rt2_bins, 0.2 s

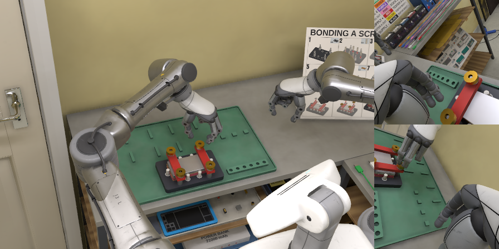R 621 -290 997, 0 1 -100, 71 70 1, 27, tips 14 21 134, 16 80 135, 7 47 80, -11 43 71. L 649 -39 951, -1 -1 -100, 48 88 -1, 37, tips 14 -24 134, 26 -77 135, 7 -77 135, -11 -43 71. Base. Camera -351 408 2049, 67 -27 -69, -33 -94 5

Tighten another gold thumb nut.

0 128 128 128 128 128 128 191 128 128 128 128 128 128 128 128 128 128 128 128 128 128 128 127 128 185 165 128 128 128 128 128 128 128 128 128 128 128 128 128 128 128
